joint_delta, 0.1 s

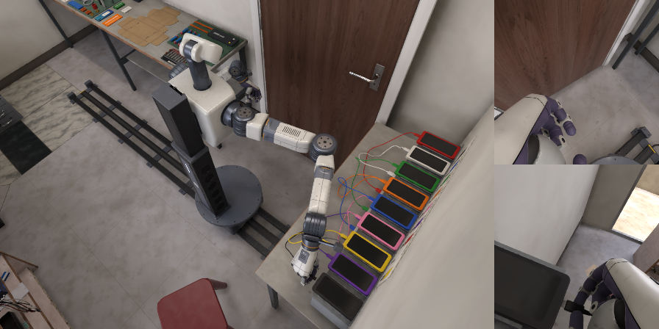R joints 81 66 96 84 -88 -51 34, -176 -809 916, 2 -34 -94, -100 -7 0, 0, tips 17 36 105, 19 56 107, 6 45 64, -10 42 57, -22 41 52. L joints 15 27 -27 126 52 -96 54, 365 64 783, -51 -44 -74, -86 21 46, 14, tips 17 -26 106, 17 -67 108, 7 -43 74, -10 -40 66, -21 -39 60. Torso joints 604. Base. Camera -443 -924 2104, 31 45 -84, 72 -69 -10

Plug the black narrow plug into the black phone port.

R495501502486486499524500t506528480i507474478m500500499r500501499l500500499 L501499498499499499501501t500501501i500500500m500500500r500500500l501500499 B500500500
